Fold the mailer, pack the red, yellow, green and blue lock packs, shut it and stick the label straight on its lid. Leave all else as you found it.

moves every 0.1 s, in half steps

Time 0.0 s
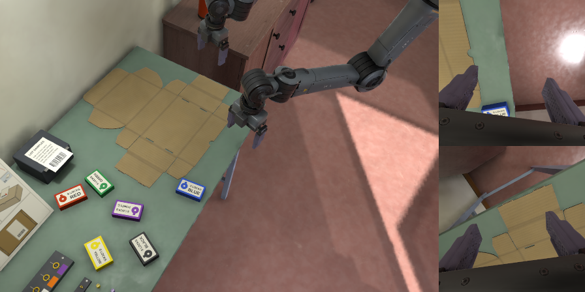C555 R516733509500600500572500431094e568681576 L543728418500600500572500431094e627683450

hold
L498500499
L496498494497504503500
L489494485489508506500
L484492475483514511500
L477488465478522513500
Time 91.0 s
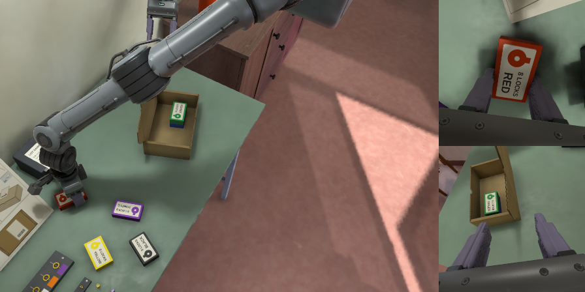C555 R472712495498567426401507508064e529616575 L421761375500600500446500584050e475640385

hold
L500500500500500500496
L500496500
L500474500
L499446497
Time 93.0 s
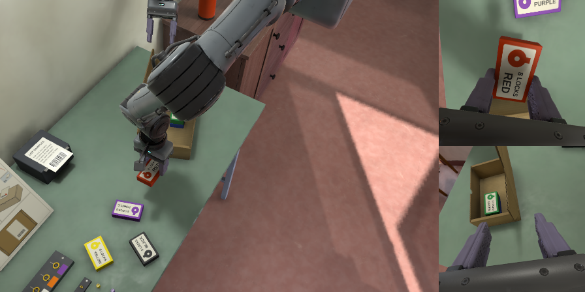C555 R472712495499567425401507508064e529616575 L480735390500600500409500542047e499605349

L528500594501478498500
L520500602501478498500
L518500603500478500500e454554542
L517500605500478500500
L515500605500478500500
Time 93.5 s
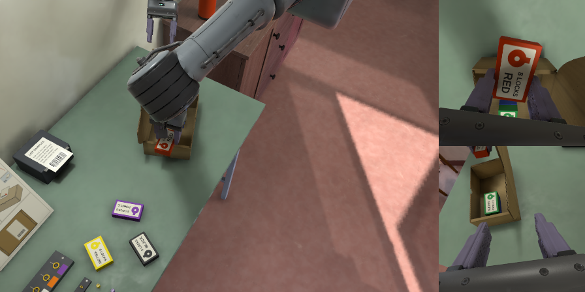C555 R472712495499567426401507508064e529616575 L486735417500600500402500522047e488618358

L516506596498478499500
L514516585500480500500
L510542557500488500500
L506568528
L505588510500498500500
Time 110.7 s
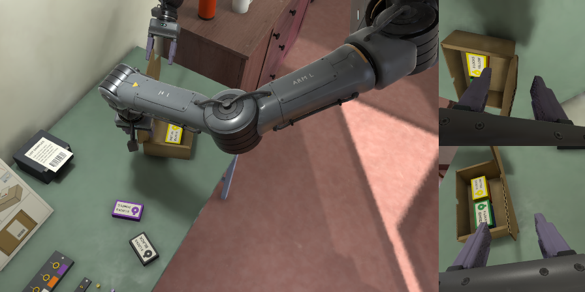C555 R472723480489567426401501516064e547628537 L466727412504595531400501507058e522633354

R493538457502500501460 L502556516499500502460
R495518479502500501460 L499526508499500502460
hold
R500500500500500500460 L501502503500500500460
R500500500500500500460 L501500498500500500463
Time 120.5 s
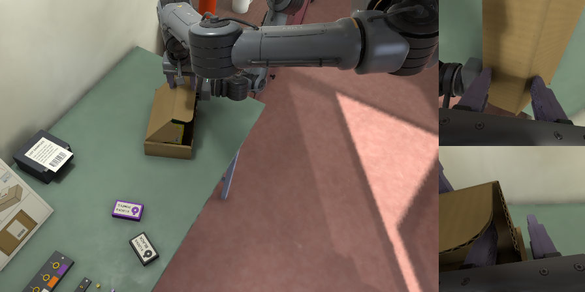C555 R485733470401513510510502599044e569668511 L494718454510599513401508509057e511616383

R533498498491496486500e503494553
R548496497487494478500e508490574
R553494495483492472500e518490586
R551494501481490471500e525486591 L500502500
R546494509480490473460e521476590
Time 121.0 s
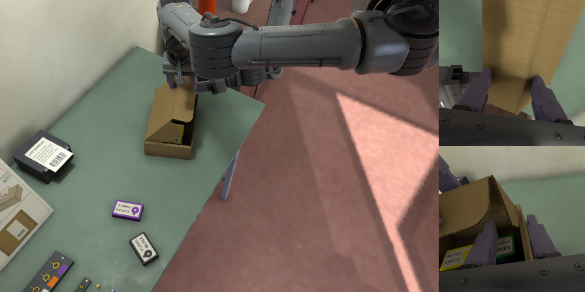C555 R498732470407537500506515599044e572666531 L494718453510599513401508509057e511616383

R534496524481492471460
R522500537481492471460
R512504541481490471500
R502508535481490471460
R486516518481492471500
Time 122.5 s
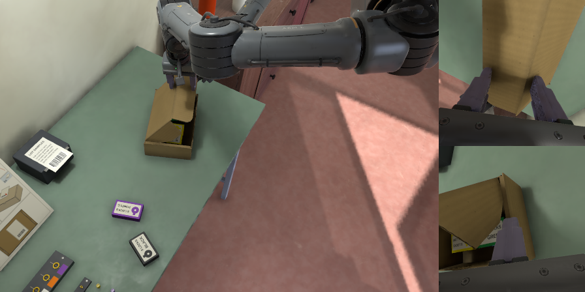C555 R493744474436571471506543590000e574655550 L494718453509599513401508509057e511616383

hold
hold
L498516499
L496532500500500504500
L491546501501498513500
L487552499503496525500
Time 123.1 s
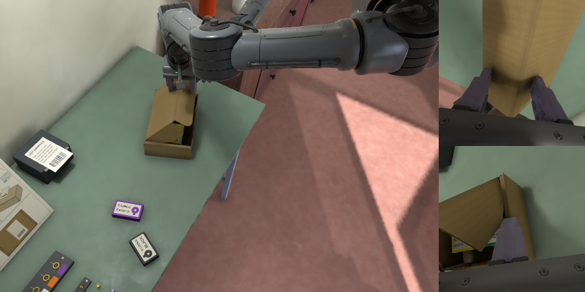C555 R493744474436571470506543590000e574655550 L493723454505599513400504508058e512620384

L493546497503496531500
L499532497504496534500e503514486
L503528497503494536500
L506528496503494537500
L510532497503496537500
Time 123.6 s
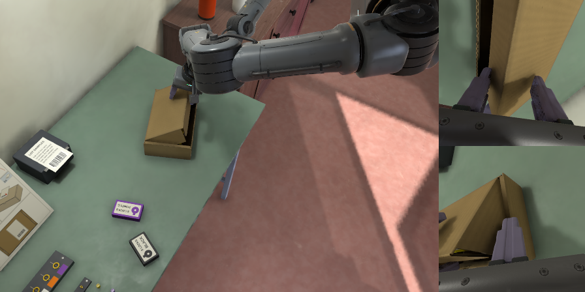C555 R493744474435570470506544590000e574655550 L493733453475596515403474504058e513625380

L510534495503496536500
L508532497502496529500
L505524498501496520500
L501512498502498511500
L499504497
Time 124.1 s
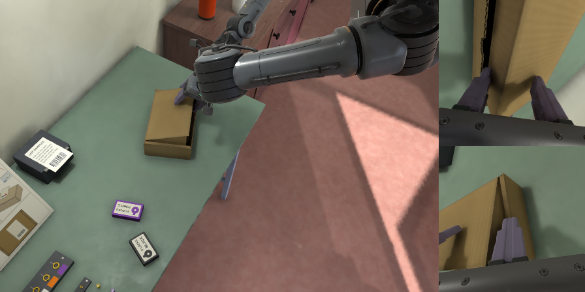C555 R493744473435570470506544590000e574655550 L496740453455588516411455500058e515632381

hold
hold
L512502496499500502506
L530504494e500504504
L540508496
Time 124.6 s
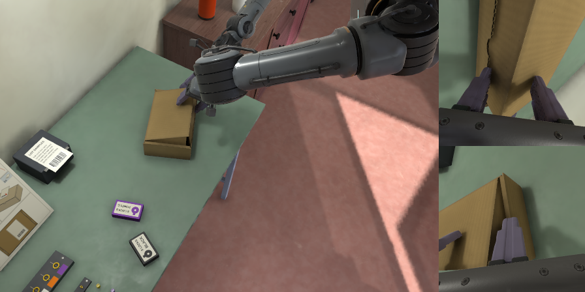C555 R493743473435570470506544590000e574655550 L498740453454587516412453500058e515632381

L546518496
L538534495
L525546497
L514538497
L509522499
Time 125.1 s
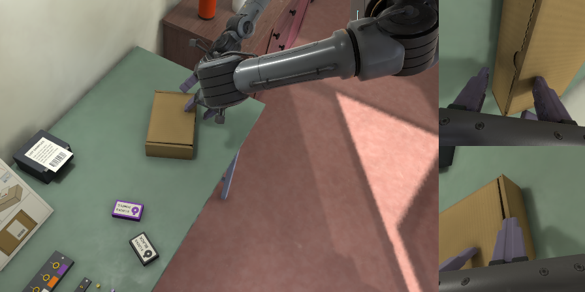C555 R492743473435570470506544590000e574655550 L505748452453587516412453500064e518637383

L507514498
L507512498
hold
L504506500
hold
hold
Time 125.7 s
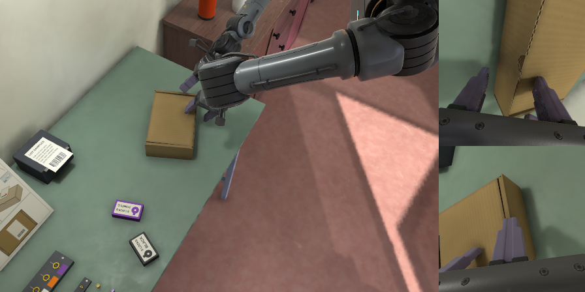C555 R492743473435570470506544590000e574655550 L505749452453587516412453500064e518638383

R507500503502496490500 L507478498501502503466e493484495
R507482503501492481500 L507450494501504509500e486468486
R501456498501490475500 L484434481502508518500e480452473
R493440495500486472500 L461434463503510525500e483448455
R490438492497484469500 L437454446503508525500e490456438
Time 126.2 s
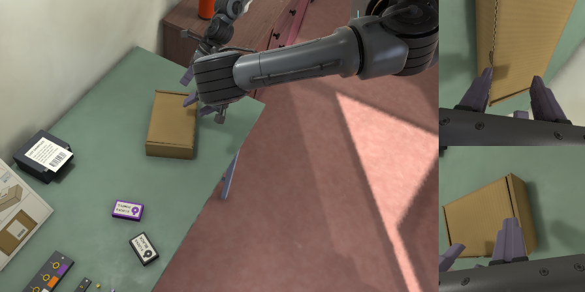C555 R493734473454581465506542590000e569648553 L501735446442579520420440504048e515629377

R489442489497486469500 L426480437502508522500e497468435
R488452491499490474500 L418492434503508520500e504480439
R488466493500492483500 L416492433505508521500e509488443
R493484495499496491500 L418494434504508523500e515502444
R499496497500498496500 L419496437502508522500e522516444
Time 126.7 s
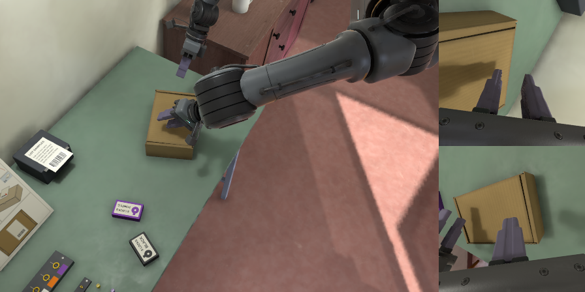C555 R490725471471587461507542590000e560640549 L478733428429565526434425508030e517625360

L419496437503508520500e527522442
L418494436503508520500e530524445
L418494434502508522500e535532449
L418494434504508523500e540538453
L418496434505508521500e538540463
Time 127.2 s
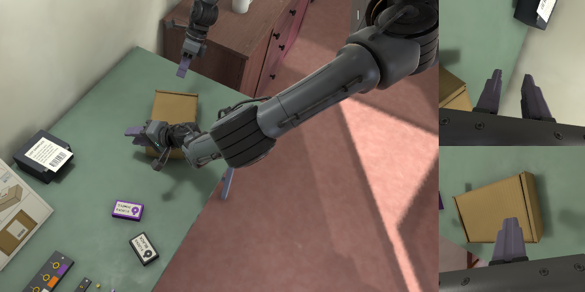C555 R491725471471588461507542590000e560640549 L456731410420549533451413510030e525633346

L418496434503508520500e535542475
L418494434503508520500e527540491
L420496435503508520500
L419496437503508520500
L420496441503506520500
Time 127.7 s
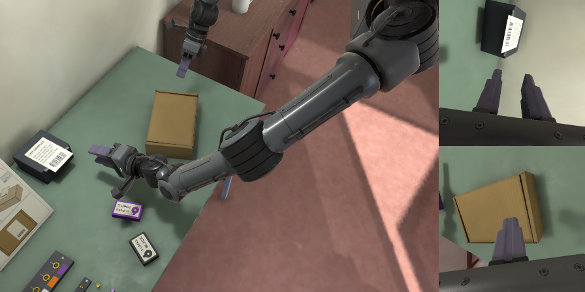C555 R490725471471588461507542590000e560640549 L433730391415532541470405512030e531644346

L437496452502504516500
L459498467503504510500
L481500482500502504500
hold
L498500499
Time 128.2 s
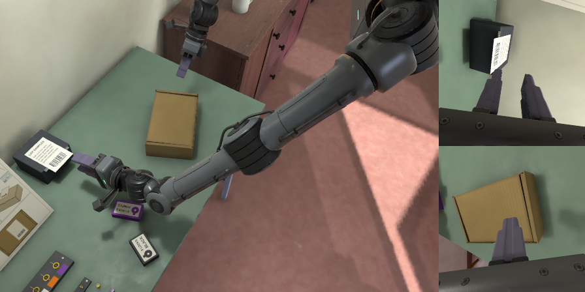C555 R490725471471588461507542590000e560640549 L426729385414526544477404512030e534653355

hold
hold
R501502498 L502502501 B501500500
R503502497 L503500497 B502499500
R506500496 L506500496 B503498501
R510500497 L508500497 B505497501
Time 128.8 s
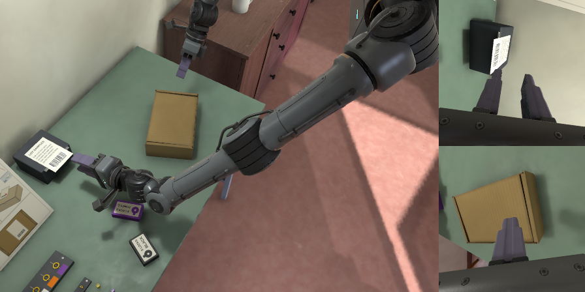C555 R491725471471588461507542590000e559640549 L426729385414526543476404512030e533653355

R513500494 L510500495 B507497501
R512500492 L511498494 B508497501
R513498490500502500500 L512500492 B508496501
R519500490 L515502489 B509495502
R521502491 L520502493500502500500 B511495502
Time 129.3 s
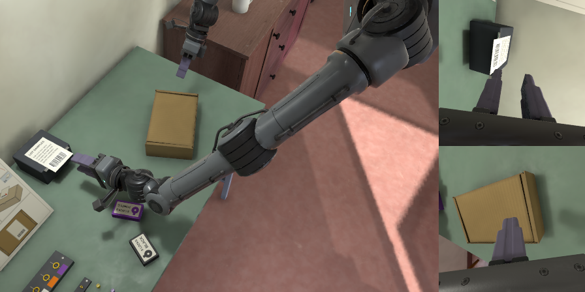C555 R491725471471588461507542590000e556641553 L426729385414526543476404512030e530651353

R521502489 L519498490 B512494502
R521500485 L518498488 B513494502
R525500486 L521500489 B513494502
R525500486500502500500 L521502489500502500500 B514494502
R525500486e503500503 L522500487 B514493503
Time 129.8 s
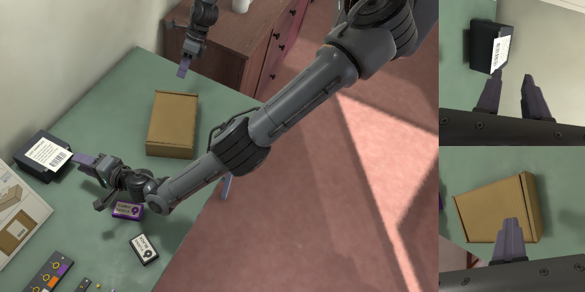C555 R491725471471588461507542590000e551643558 L426729385414526543477404512030e526649351

R525500484 L522500487 B515493503
R527500485 L524500488 B515493502
R528500483 L523500485500502500500 B515493502
R525500484500502500500 L522500487 B514493503
R525500484 L524500488 B514493503
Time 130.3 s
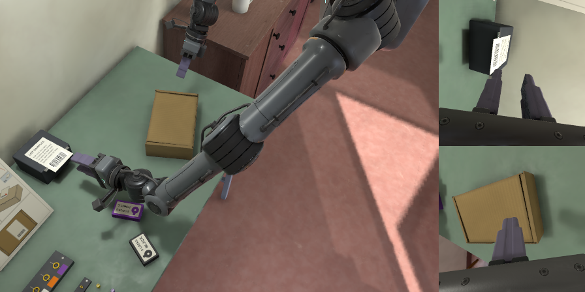C555 R490725471471588462507542590000e543644563 L425729385414526543477403512030e523647351

R525500484 L524500488 B514493502
R522500487 L521500489 B513494502
R522500487 L519500490502502501500 B512494502
R523500485500502500500 L520502488 B512494502
R521500489 L517500489 B511495502
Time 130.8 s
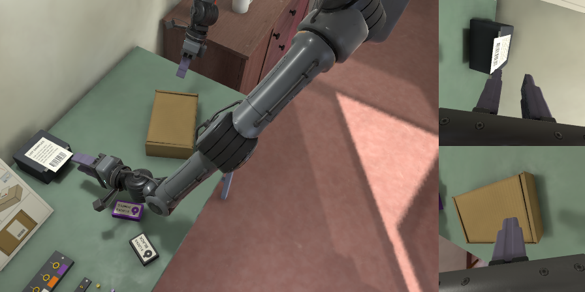C555 R490725471471588462507542590000e537646567 L426729385414526543477403511030e520646351

R516500491 L514498492 B510496502
R514502491 L513500490 B509496501
R514500491 L512500492 B507496501
R511500494 L510500495500502500500 B506497501
R510500495 L508500497 B505498501
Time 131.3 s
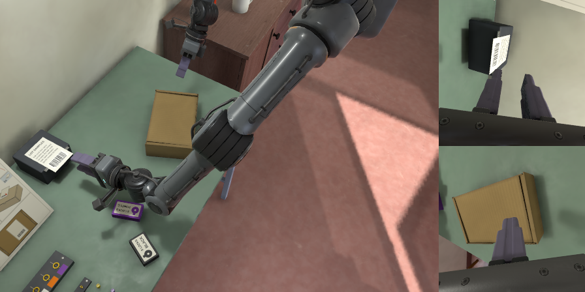C555 R490725472471588461507542591000e533647569 L425729386414526543477403511030e518645351

R506500496 L506500496 B503498501
R503500499 B502499500
hold
hold
hold
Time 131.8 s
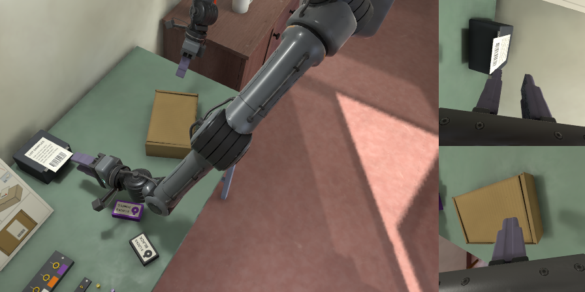C555 R490725472471588461507542590000e532647570 L425729385414526543477403511030e517644351

hold
hold
hold
hold
R500498500e497504501 L500498500e500498494
Re497510503 Le499498487
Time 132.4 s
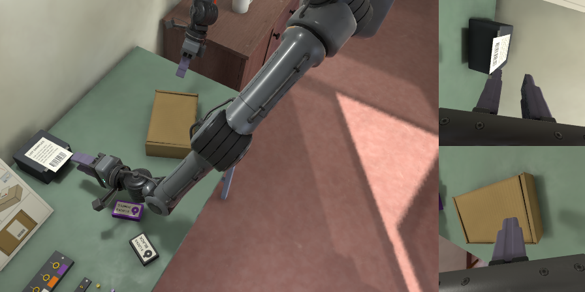C555 R490725472471588461507542590000e532647570 L425729386414526543477403511030e517644351

Re494516504 Le499500480
Re492518503 Le500500478
Re492518503 Le502502479
R500500500e492518503 Le503502480
Re493516502 L500500500e502504484
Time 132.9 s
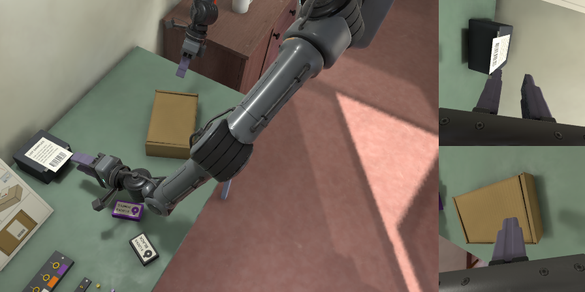C555 R490725472471588461507542590000e530652571 L425729386414526543477403511030e517645345

L500502500e502504490
hold
hold
hold
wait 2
L490520503502500505500
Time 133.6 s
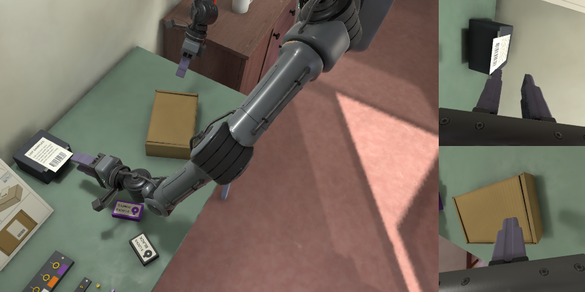C555 R490725472471588461507542591000e530654571 L425729386414526543477403511030e518645344

L480540507503500508500
L475552516505500510500
L468552517506500513500
L460544521505500508500
L449528527503498503470e507574593
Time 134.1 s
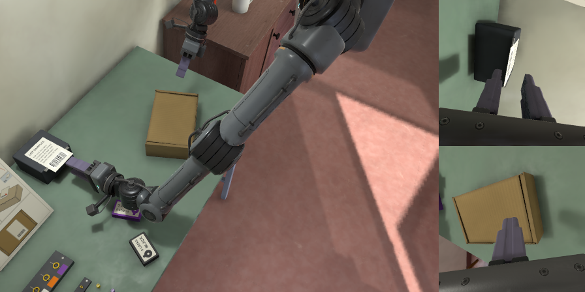C555 R490725472471588461507542591000e530654571 L418741389412517545485401508030e517668364

L451514522e504552579
L470508512e502530556
L486502503e499514532
hold
L498500499
